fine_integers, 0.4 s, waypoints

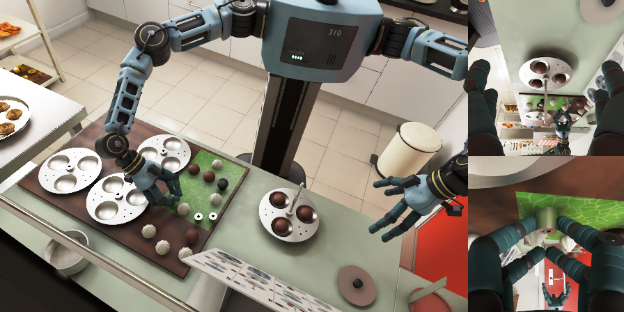R 526 -348 41, 12 70 -71, -99 17 0, 16, tips 19 -16 130, 19 17 131, -19 7 127, -19 -8 127. L 566 170 190, -10 -37 -93, 97 -26 0, 112, tips 19 66 131, 19 -66 131, -19 -66 131, -19 66 131. Base. Camera 973 -187 776, -65 -1 -76, -12 99 9
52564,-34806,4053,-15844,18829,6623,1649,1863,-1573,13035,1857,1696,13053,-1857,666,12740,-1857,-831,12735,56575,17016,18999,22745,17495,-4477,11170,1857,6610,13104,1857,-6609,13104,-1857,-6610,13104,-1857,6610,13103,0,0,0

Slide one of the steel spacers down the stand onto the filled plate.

52629,-30833,9574,-14494,19666,6083,149,1894,-90,12403,1857,-694,11979,-1857,-699,12066,-1857,542,12047,56569,17045,19010,22742,17494,-4477,11170,1857,6610,13104,1857,-6608,13104,-1857,-6608,13104,-1857,6613,13101,15,-1,-1
